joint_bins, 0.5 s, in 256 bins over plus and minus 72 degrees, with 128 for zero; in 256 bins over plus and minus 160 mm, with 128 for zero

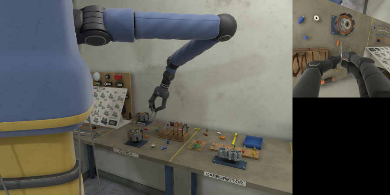R joints 64 90 -89 115 -46 3 57, 561 -535 219, 25 35 -91, 52 74 42, 0, tips 0 -10 175, 15 8 177, -15 8 177. Torso joints 928. Base. Camera -863 -371 632, 97 -7 -22, -8 -100 -4

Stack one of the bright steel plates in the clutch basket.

113 135 112 131 181 147 118 0 128 128 128 128 128 128 128 128 128 128 128 128 128
